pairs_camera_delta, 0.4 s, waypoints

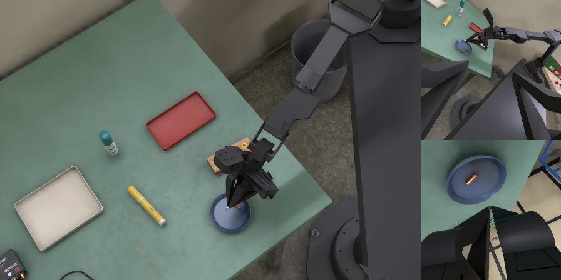R 45 140 1242, -45 80 40, 54 60 -58, 4. L 242 249 980, -35 -59 72, 74 -65 -17, 66. Camera 1250, -7 -41 -91

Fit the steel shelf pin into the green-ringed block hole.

R: position x=-3 y=-40 z=-7 rotation rx=-10.3 ry=+23.6 rz=+10.1 grip=-4 | L: position x=+0 y=+0 z=+0 rotation rx=+0.1 ry=-0.2 rz=-0.2
